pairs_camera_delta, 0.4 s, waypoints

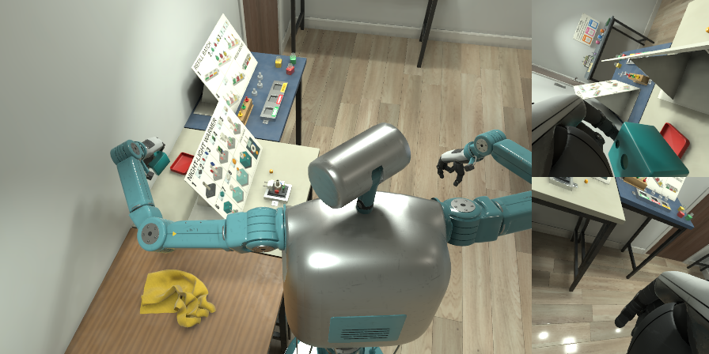R 619 6 1542, 11 78 62, -55 -47 69, 25, tips 15 19 124, 15 75 126, 6 43 74. L -386 -64 1567, -19 38 90, -50 75 -43, 42, tips 15 -9 125, 15 -89 126, 6 -44 63. Base. Camera 1419, -6 -63 -77

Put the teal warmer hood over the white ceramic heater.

R: position x=+0 y=+0 z=+0 grip=-1 thumb thumb_x=+0 thumb_y=+0 thumb_z=+0 index index_x=+0 index_y=+0 index_z=+0 middle middle_x=+0 middle_y=+0 middle_z=+0 | L: position x=+91 y=-90 z=-68 rotation rx=+1.3 ry=+10.1 rz=+8.6 grip=-15 thumb thumb_x=+1 thumb_y=-16 thumb_z=-1 index index_x=+1 index_y=+17 index_z=+0 middle middle_x=+0 middle_y=+0 middle_z=+0 | base forward=+0 left=+0 turn_left=+0.0
